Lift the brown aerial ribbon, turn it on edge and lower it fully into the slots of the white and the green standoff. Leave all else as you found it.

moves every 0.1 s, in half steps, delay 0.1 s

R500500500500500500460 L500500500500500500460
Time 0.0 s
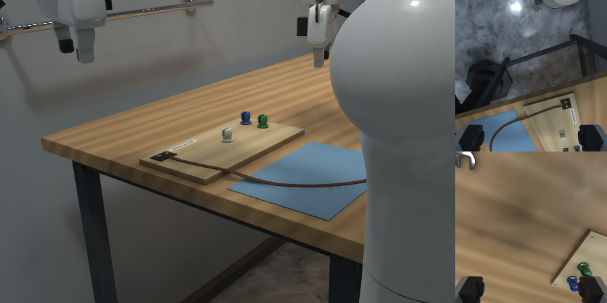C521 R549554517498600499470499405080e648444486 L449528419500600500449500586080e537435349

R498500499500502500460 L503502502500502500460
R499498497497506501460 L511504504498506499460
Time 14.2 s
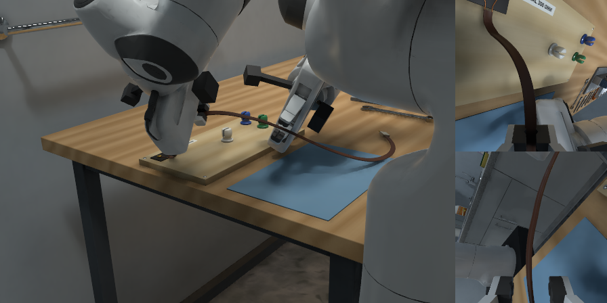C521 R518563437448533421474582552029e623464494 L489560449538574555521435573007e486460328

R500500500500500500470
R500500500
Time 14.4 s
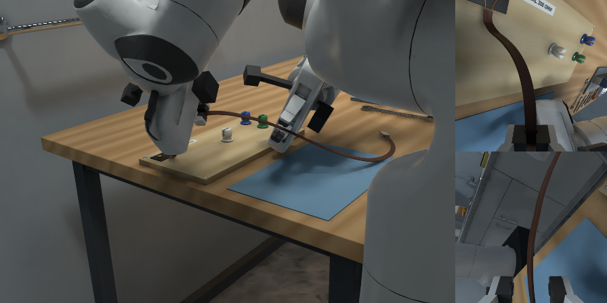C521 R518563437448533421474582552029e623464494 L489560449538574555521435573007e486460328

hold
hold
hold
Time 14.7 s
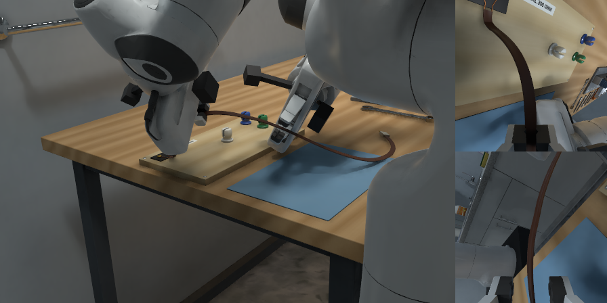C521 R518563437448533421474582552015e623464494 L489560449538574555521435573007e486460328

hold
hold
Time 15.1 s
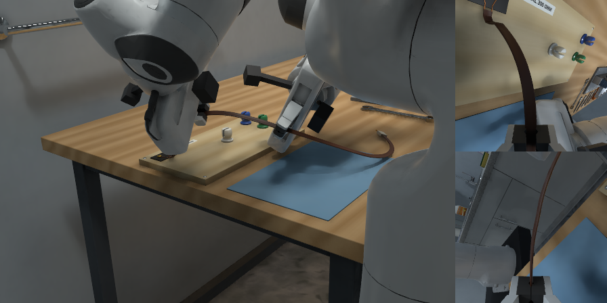C521 R518563437448533421474582551001e623464494 L489560449538574555521435573007e486460328

L500500500500500500519
hold
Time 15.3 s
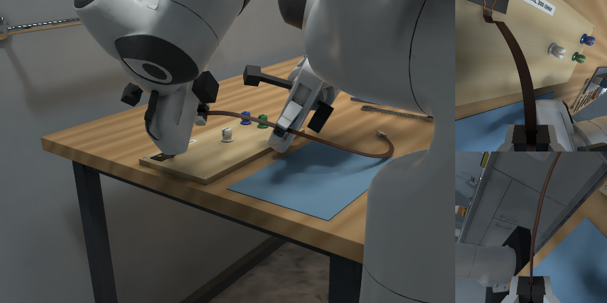C521 R518563437448533421474582551001e623464494 L489560449538574555521435573007e486460328

hold
hold
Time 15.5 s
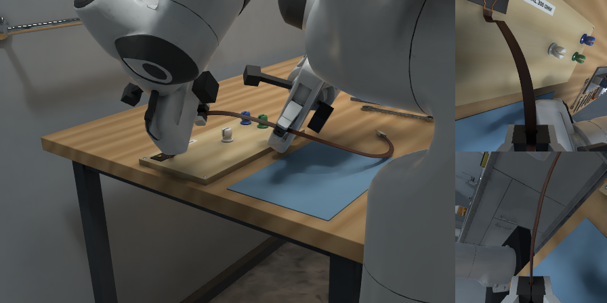C521 R518563437448533421474582551001e623464494 L489560449538574555521435573007e486460328

hold
hold
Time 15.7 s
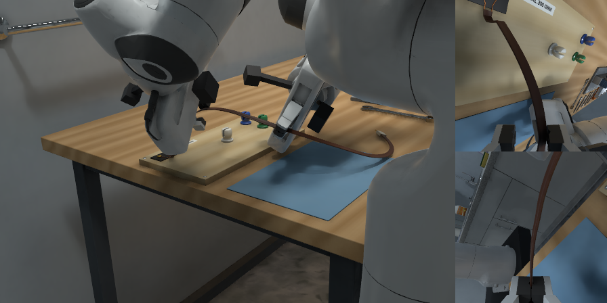C521 R518563437448533421474582551001e623464494 L489560449538574555521435573026e486460328

hold
R502500504503498499500 L498498496500498500500
R507498508507496499500 L494496490498496499500
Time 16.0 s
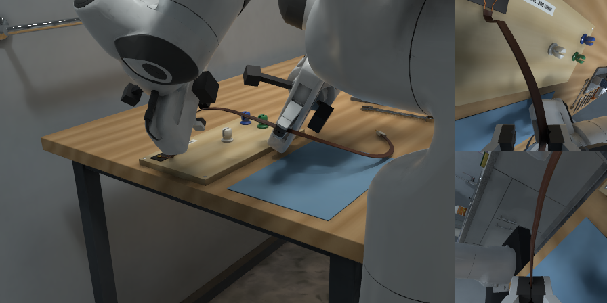C521 R518564437448533421474582552001e623463494 L489560449538574555521435573026e486460328

R513496514514492499500 L491494483496494495500
R517494519520490497500 L489492482494490494500
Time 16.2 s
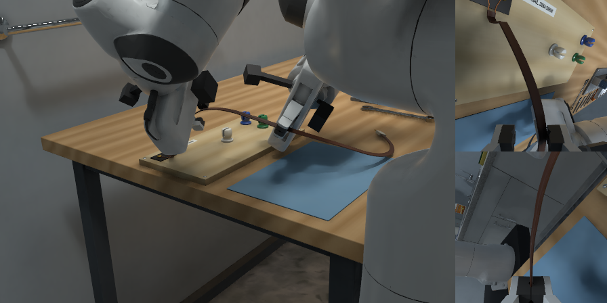C521 R519563438450536421473580554001e624462492 L488559448538574555519435574026e487459326

R523494524525486496500 L489488487490484494500
R526492531530482496500 L495484493486480492500
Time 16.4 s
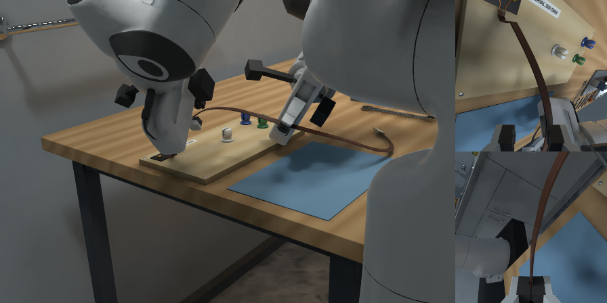C521 R521563440454543423472575559001e626458490 L487558446537575555514437576026e490457326

R527492538530482496500 L497480501483476490500
R525494542531482494500 L498480508484474488500
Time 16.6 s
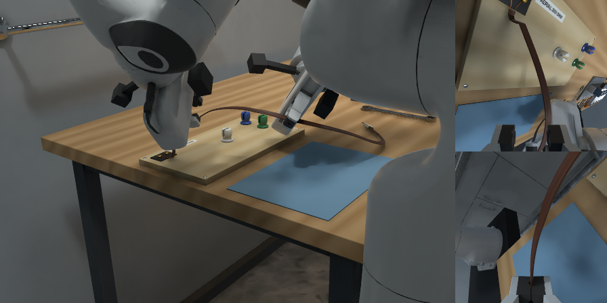C521 R524562443458550424469570564001e628456488 L486557445535576554508440580026e492455326

R524494551532480495500 L503480515484474488500
R519494556532480495500 L505484516481474489500
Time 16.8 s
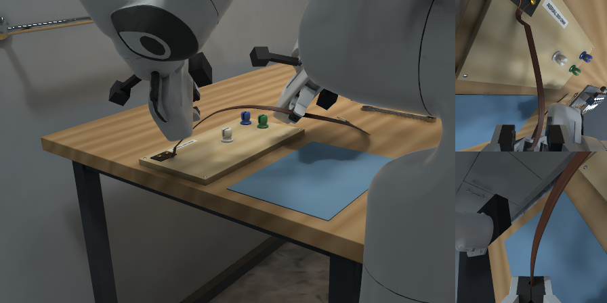C521 R527561449466562429465561571001e632452485 L486554447533579552494447584026e497450330

R516494562532482495500 L506488522481474489500
R511496566532482495500 L507492529483474490500e534474549
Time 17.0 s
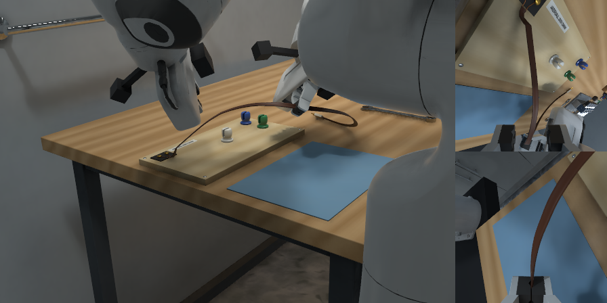C521 R529560456472570435460553575001e634450483 L487552449531581549483454587026e501447334

R504496566532482495500 L506496531484474488500e534476554
R501496567531482494500 L511498534482474487500e530480556
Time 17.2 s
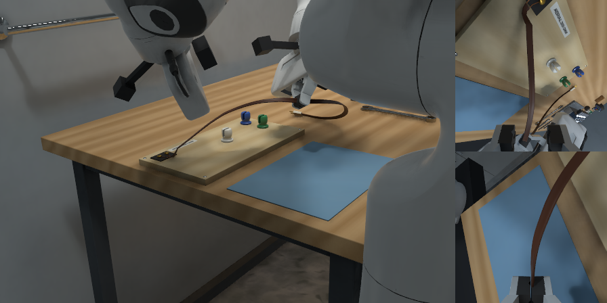C521 R530560461476577440457546577001e634450482 L487552451530583548474459587026e503445337

R492496571531482497500 L508504534481474489500
R487498571531480497500 L510508540483474490500
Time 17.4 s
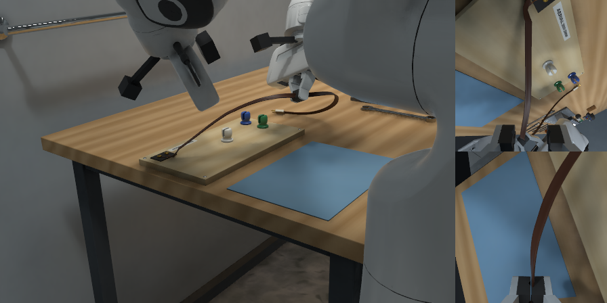C521 R530559469481584448452538579001e635449482 L488551455529584545463467587026e506443344

R483500571532482495500 L511514545483474490500
R479500566532482495500 L510520547483472490500
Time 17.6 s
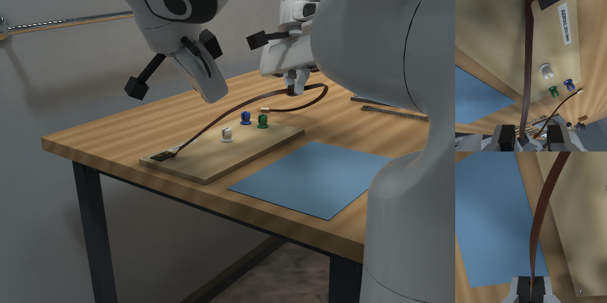C521 R528559479486591460445527579001e633450482 L490553460528587541450477584026e510442354

R476500562532482495500 L512526548483472490500
R473502560531482494500 L512534548483474490500
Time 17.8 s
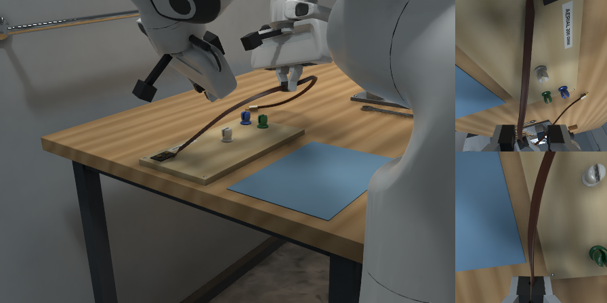C521 R525559486490595470440518578001e631452483 L491555465528588538441485579026e510443361

R472506553530484496500 L510538540484478491500
R476510546527486497500 L509538533488480493500
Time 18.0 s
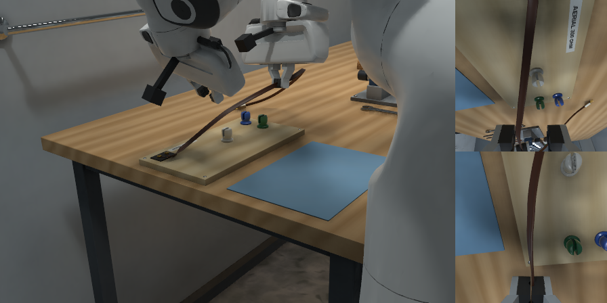C521 R522559492494598481435511575001e628454483 L492559471528590534433493574026e507446366

R486516536523488497500 L506530522491484495500
R494524531516492495500 L504524514495490497500
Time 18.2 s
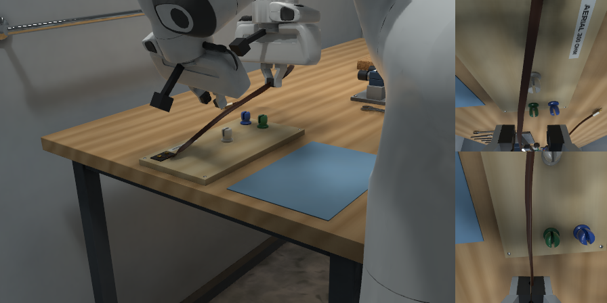C521 R521560496496599488432506573001e627455483 L493562473528590533428497570026e506447369

R501526523512496495500 L502512504
R502524517509498496500 L502506501
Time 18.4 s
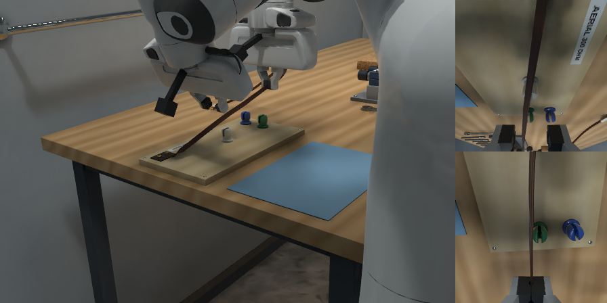C521 R520563501498600495429502570001e624458483 L493565475528591532425500567026e504449371

R505518512506498497500
R504514509
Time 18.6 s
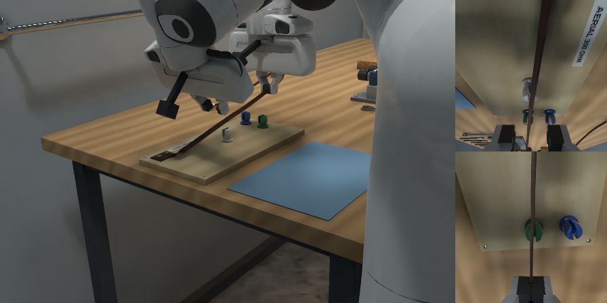C521 R520565502500600498429501570001e623458483 L493565475528591532425500566026e504449371

R502508504503500499500
R502502501
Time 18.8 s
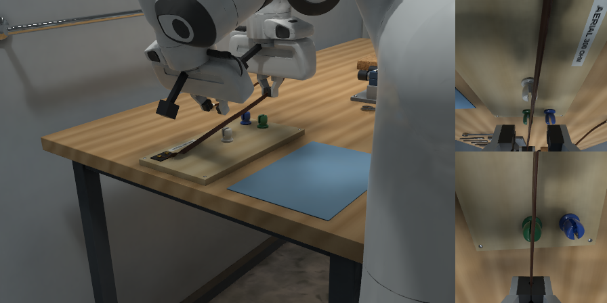C521 R520567503500600499428501570001e623459483 L493565475528590532425500567026e504449371

R502498501
hold
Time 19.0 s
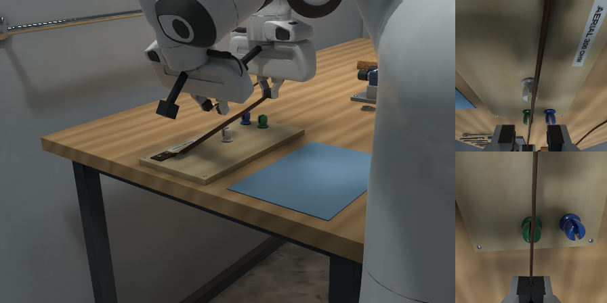C521 R520567503501600500428500570001e622459483 L493565475528590532425500567026e504449371

hold
L500504500
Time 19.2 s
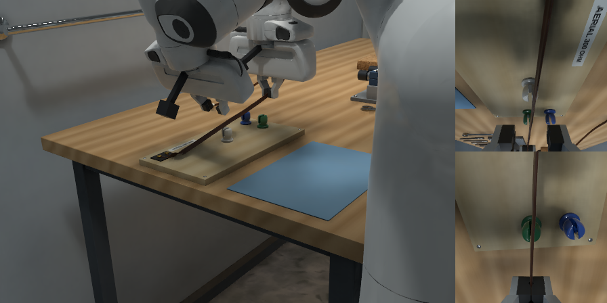C521 R520567503500600500428500570001e623459483 L493565475528590532425500567026e504449371

L500510500
L500518500501500498500
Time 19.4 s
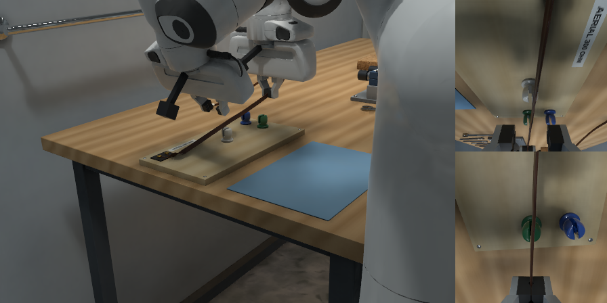C521 R520567503500600500428500570001e623459483 L493566475528590532425500567026e503449372

L502526501
L502532501502500497500
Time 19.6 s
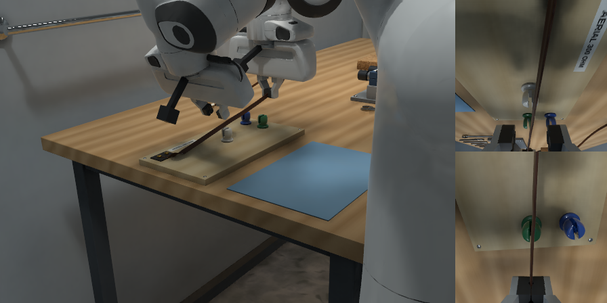C521 R520567503500600500428500570001e623459483 L493569475529590532425500567026e501451373

L501534498504500498500
L499530497
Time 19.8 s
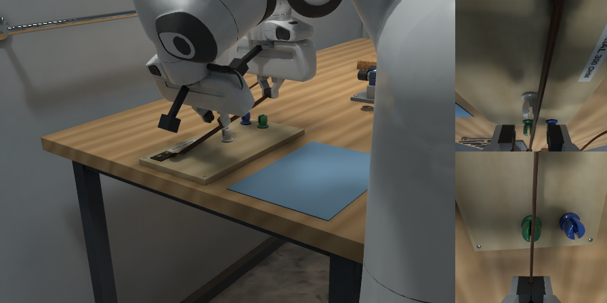C521 R520567503500600500428500570001e623459483 L494572475530589533426500567026e500452373

L502522501
L502514501
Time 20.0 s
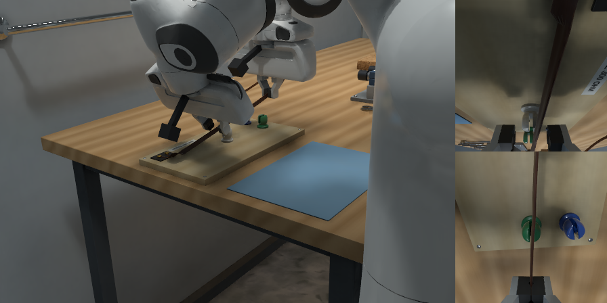C521 R520567503500600500428500570001e623459483 L494575475530589534426500567026e497455375

L500510500
hold
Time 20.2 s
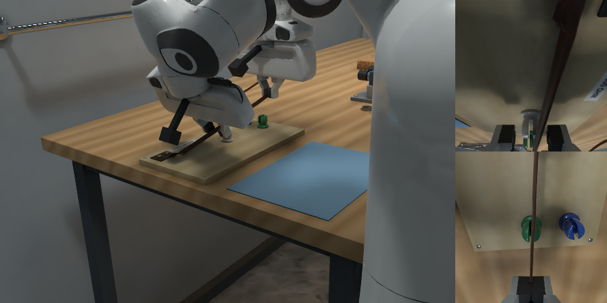C521 R520567503500600500428500570001e623459483 L494576475530589534426500567026e496456375

hold
L500498500500500500474
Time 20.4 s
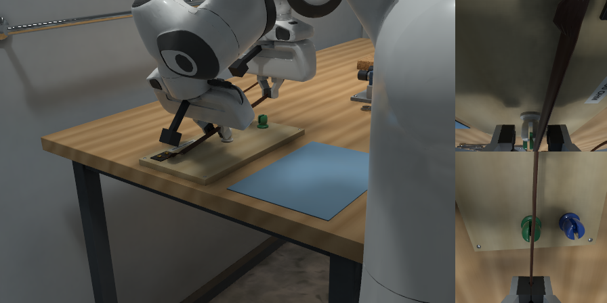C521 R520567503500600500428500570001e623459483 L494576475530589534426500567026e496456375

hold
hold
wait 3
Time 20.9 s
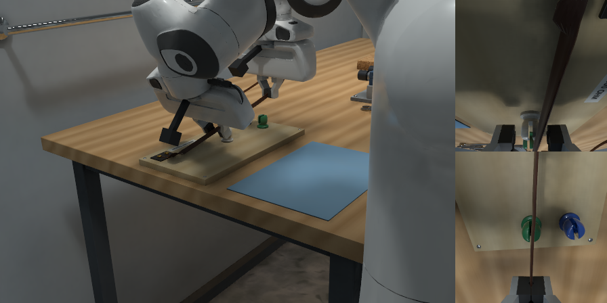C521 R520567503500600500428500570001e623459483 L494576475530589534426500567026e496456375

hold
hold
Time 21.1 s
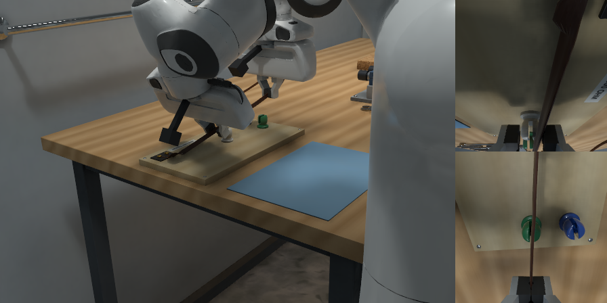C521 R520567503500600500428500570001e623459483 L494576475530589534426500567007e497456375

hold
R502500501499500502500 L500502500
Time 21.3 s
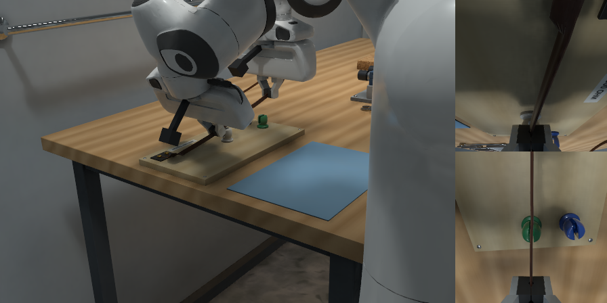C521 R520567503500600500428500570001e623459483 L494576475530589534426500567001e496456375

R503504502
R504508505496500502500 L500502500497500501500
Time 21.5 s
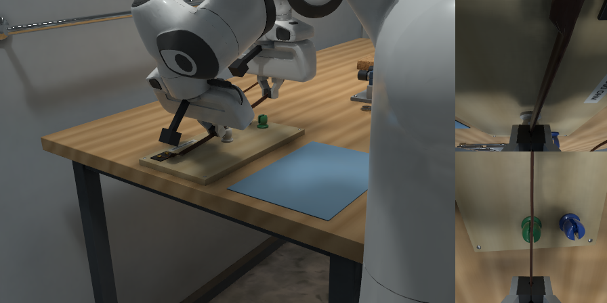C521 R520567503500600500428500570001e623459483 L494577475530589534426500567001e496456375

R504512505494500506500 L500504500495500504500
R505516507492500507500 L500506500494500506500
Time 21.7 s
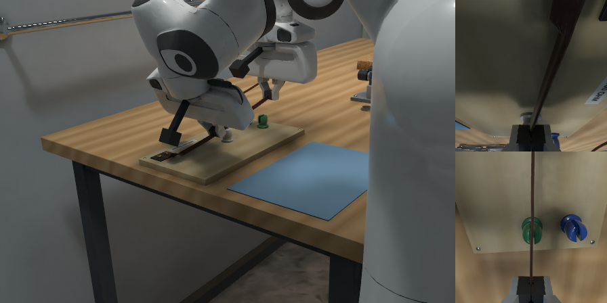C521 R521569503498600498428500569001e623459484 L494577475529590532426500567001e497455376

R506522506491500508500 L499506497494500506500
R504526505491502508500 L498508499494498506500
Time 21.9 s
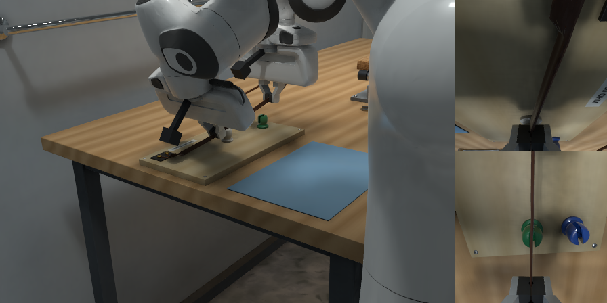C521 R521571503495600495428500569001e623460486 L494578475527591530426500567001e499455378

R504524505491502508500 L498508499494498506500
R503520506491500508500 L498506499494500506500
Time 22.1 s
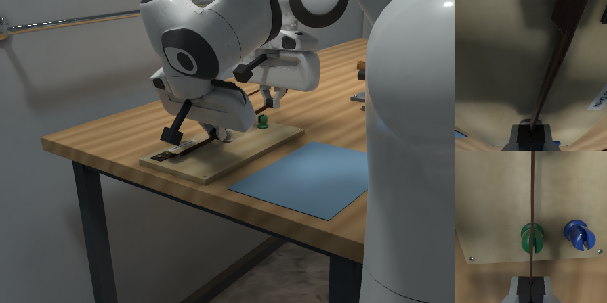C521 R521574503492599491428500570001e623460487 L494579475525593528425500566001e500455379

R504518505493500508500 L498504499494500506500
R502514504494500506500 L497504498495500504500
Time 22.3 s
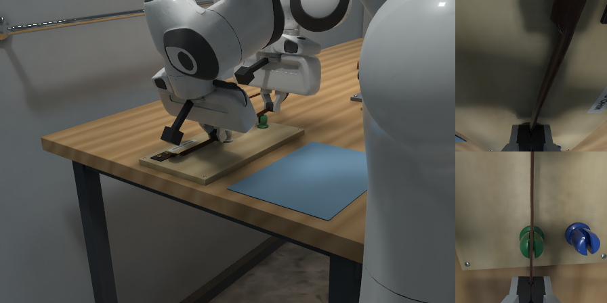C521 R521576504489599489428500569001e623461489 L494579475523594526425500566001e502455380

R502508504 L498504496496500502500
R502504504497502501500 L499502497
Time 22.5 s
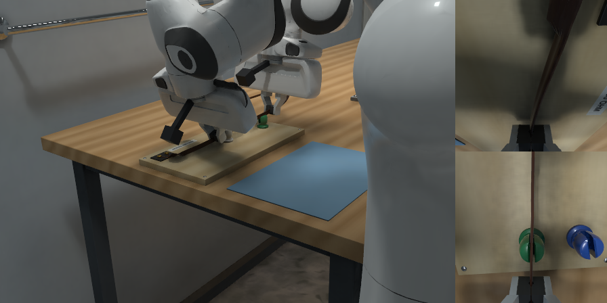C521 R521577504488598487428500569001e622462490 L494580475522594525425500567001e503455381

R503502502
hold
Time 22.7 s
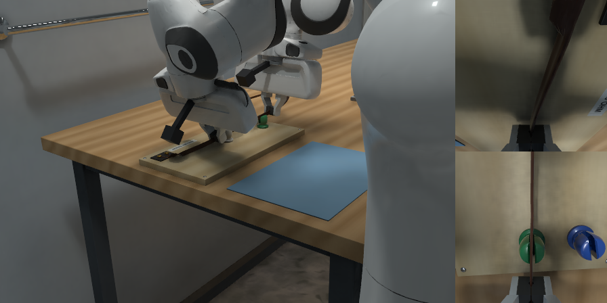C521 R521577504488598487428500570001e622462490 L494580475522594525425500567001e503454381

hold
R502502504499500502500
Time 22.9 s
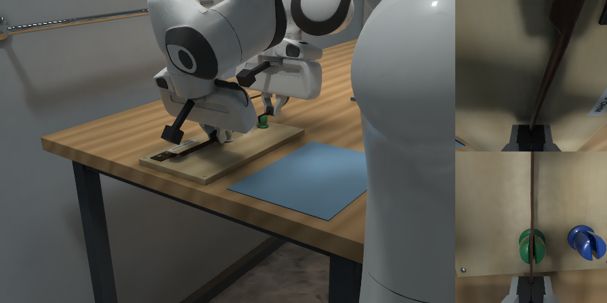C521 R521577504488598487428500570001e622462490 L494580475522594525425500567001e503454381

R502504504
R502508504496500502500 L498502499497500501500
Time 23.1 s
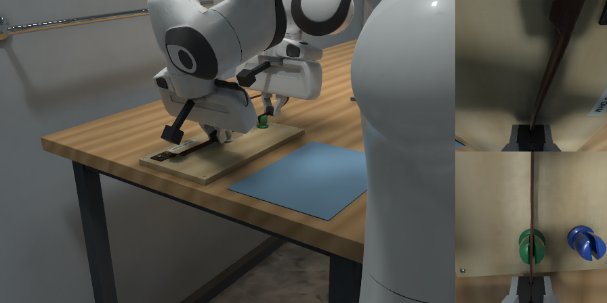C521 R521577504487598487428500569001e623462490 L494580475522594525425500567001e503454381

R501510503495500504500 L497504498496500502500
R502512504495502504500 L498504499495500504500
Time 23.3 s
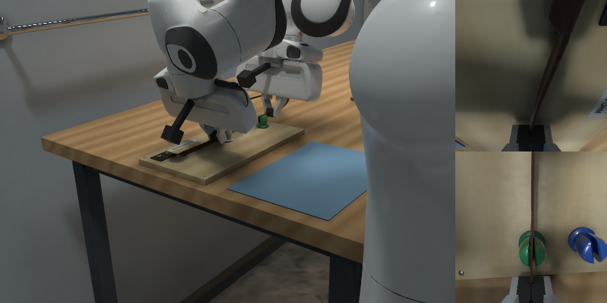C521 R521579504486598485428500569001e622462491 L494580475521595524425500567001e503454382

R502510501495502504500 L499504497e515496511
R502508501 L499506497499500502500e515498511
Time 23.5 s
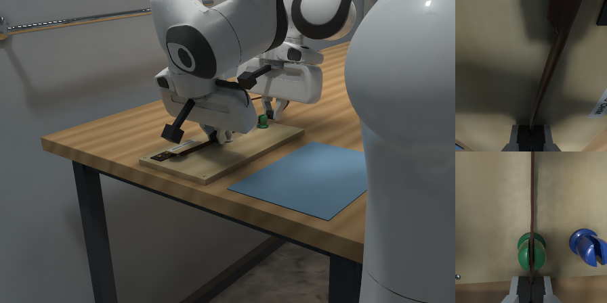C521 R521580503484597484428500570001e622463492 L493580475520595522425500567001e505454383

R501506503497500501525 L499504497499500502525
hold
